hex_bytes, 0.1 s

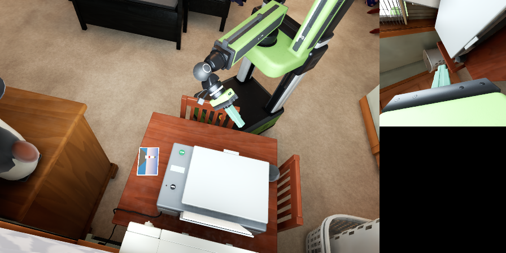R 263 739 485, 65 49 -59, -36 87 33, 0. Camera 1053, 7 85 53, 100 -8 0

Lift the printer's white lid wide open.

7FF81980D800800800FFF
